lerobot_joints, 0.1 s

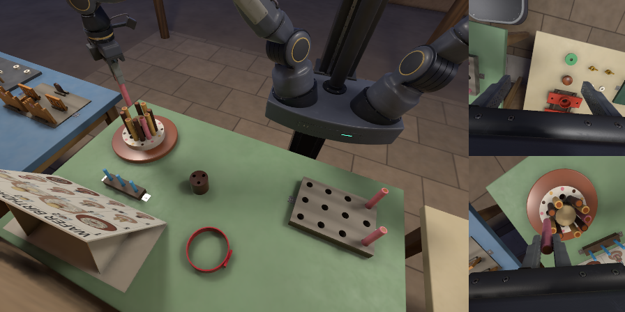R joints 42 30 -31 61 7 74 -36, 298 -686 239, 0 0 -100, 53 84 0, 17. L joints 17 3 -15 104 -18 64 -25, 330 437 265, 0 0 -100, 0 100 0, 110. Torso joints 579. Base. Camera 813 -169 659, -61 -16 -78, -28 96 3
{"right_j1.pos": 42.1, "right_j2.pos": 29.7, "right_j3.pos": -31.1, "right_j4.pos": 60.9, "right_j5.pos": 7.5, "right_j6.pos": 74.5, "right_j7.pos": -35.7, "right_grip.pos": 16, "left_j1.pos": 16.8, "left_j2.pos": 2.6, "left_j3.pos": -14.6, "left_j4.pos": 103.9, "left_j5.pos": -18.2, "left_j6.pos": 64.0, "left_j7.pos": -24.7, "left_grip.pos": 100, "t1.pos": 579.0, "forward.pos": 0.0, "left.pos": 0.0, "turn_left.pos": 0.0}

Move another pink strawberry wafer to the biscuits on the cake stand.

{"right_j1.pos": 42.9, "right_j2.pos": 32.9, "right_j3.pos": -30.2, "right_j4.pos": 65.1, "right_j5.pos": 8.5, "right_j6.pos": 67.0, "right_j7.pos": -36.0, "right_grip.pos": 13, "left_j1.pos": 16.8, "left_j2.pos": 2.6, "left_j3.pos": -14.6, "left_j4.pos": 104.0, "left_j5.pos": -18.3, "left_j6.pos": 64.0, "left_j7.pos": -24.6, "left_grip.pos": 100, "t1.pos": 579.0, "forward.pos": 0.3, "left.pos": 0.0, "turn_left.pos": 0.0}
